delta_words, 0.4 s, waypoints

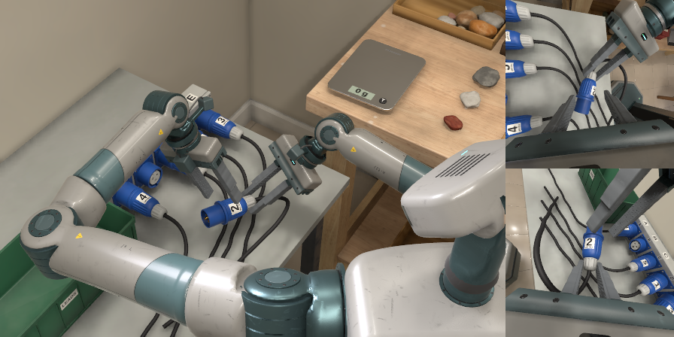R -13 1287 1078, -68 72 -13, -47 -30 83, 31. L -76 1223 1046, 38 92 -3, 80 -35 -49, 70. Camera 2072, -1 74 68, 100 1 0

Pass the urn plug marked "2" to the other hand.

R left 1 up 8 away 13 tipnear 5 cw 17 tipright 2 close 31 L left 18 up 14 away 20 ccw 17 tipright 9
